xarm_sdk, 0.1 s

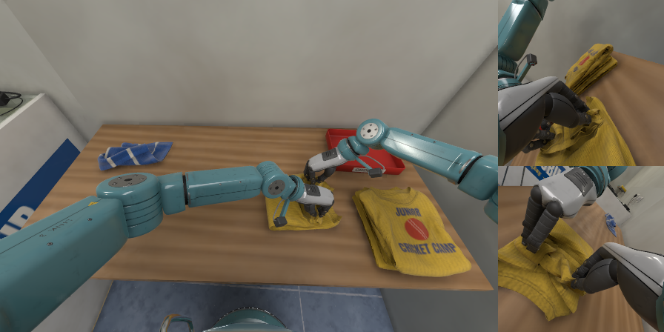R 520 -214 47, 0 0 -100, 9 100 0, 0, tips 15 37 125, 22 51 126, 6 50 126. L 409 -203 45, 2 -26 -96, -8 96 -26, 0, tips 14 -36 126, 21 -50 126, 5 -52 126. Base. Head 0 50. Camera 137 0 581, 64 0 -77, 0 -100 0
right.set_servo_cartesian([519.6, -213.8, 47.2, 179.9, 0.1, 174.9])
right.set_gripper_position(0)
right.move_thumb(15.0, 37.5, 125.3)
right.move_index(21.5, 50.7, 125.8)
right.move_middle(5.7, 49.8, 126.2)
left.set_servo_cartesian([408.7, -202.9, 45.4, -164.7, -0.4, -175.1])
left.set_gripper_position(4)
left.move_thumb(14.5, -35.6, 125.6)
left.move_index(21.3, -50.5, 125.7)
left.move_middle(4.7, -51.6, 125.6)
base.move(0.0, 0.0, 0.0)
head.move(0.0, 50.0)

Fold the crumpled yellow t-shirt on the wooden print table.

right.set_servo_cartesian([514.6, -209.8, 45.2, 179.9, 0.2, 174.8])
right.move_thumb(19.6, 77.2, 104.4)
right.move_index(18.1, 23.3, 111.2)
right.move_middle(4.8, 35.9, 118.2)
left.set_servo_cartesian([403.7, -197.9, 44.4, -164.6, -0.4, -175.1])
left.set_gripper_position(0)
left.move_thumb(20.4, -76.3, 104.7)
left.move_index(18.1, -24.4, 111.7)
left.move_middle(4.9, -38.6, 118.4)
